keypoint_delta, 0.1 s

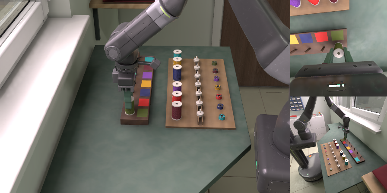R -68 744 1051, 0 100 0, -7 0 -100, 31. Camera 813, -1 57 82, 100 2 0

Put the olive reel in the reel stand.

R500501500500499511498499487
